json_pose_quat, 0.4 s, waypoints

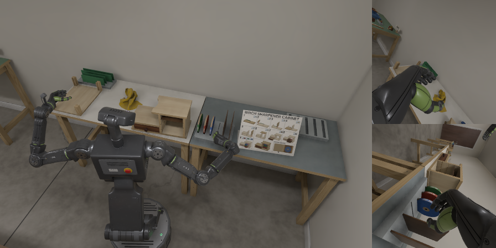R 345 -628 125, 87 -20 -45, 22 98 0, 25, tips 15 27 124, 21 67 125, 4 67 125, -13 67 121, -28 69 109. L 398 406 460, 67 -69 -26, -72 -69 -2, 60, tips 15 -10 124, 21 -85 126, 4 -84 126, -13 -85 122, -28 -87 109. Base. Camera -895 -378 1528, 70 0 -71, 1 -100 1
{"right": {"position": [0.345, -0.628, 0.125], "rotation": [0.520, 0.094, 0.847, -0.060], "gripper": 0.025, "thumb": [0.015, 0.027, 0.124], "index": [0.021, 0.067, 0.125], "middle": [0.004, 0.067, 0.125], "ring": [-0.013, 0.067, 0.121], "little": [-0.028, 0.069, 0.109]}, "left": {"position": [0.398, 0.406, 0.460], "rotation": [0.231, 0.730, -0.315, 0.561], "gripper": 0.060, "thumb": [0.015, -0.010, 0.124], "index": [0.021, -0.085, 0.126], "middle": [0.004, -0.084, 0.126], "ring": [-0.013, -0.085, 0.122], "little": [-0.028, -0.087, 0.109]}, "base": [0.000, 0.000, 0.000]}

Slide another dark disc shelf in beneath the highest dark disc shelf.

{"right": {"position": [0.352, -0.644, 0.133], "rotation": [0.513, 0.108, 0.850, -0.046], "thumb": [0.015, 0.026, 0.124], "ring": [-0.013, 0.066, 0.121]}, "left": {"position": [0.398, 0.407, 0.460], "rotation": [0.231, 0.726, -0.315, 0.567], "gripper": 0.059, "thumb": [0.016, -0.010, 0.124], "middle": [0.004, -0.085, 0.126]}, "base": [0.000, -0.001, 0.001]}
